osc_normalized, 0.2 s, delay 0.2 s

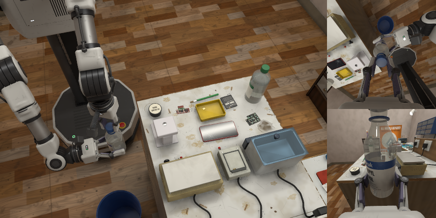R 635 147 914, 0 100 0, 100 0 0, 55. L 634 136 1048, 0 0 -100, -48 -88 0, 28. Camera 1108 192 1825, -53 13 -84, 26 97 -1

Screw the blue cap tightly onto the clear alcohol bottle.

[0.000, 0.000, 0.000, 0.000, 0.000, 0.000, 0.05, 0.002, 0.001, -0.011, 0.006, -0.004, 0.000, 1.00]
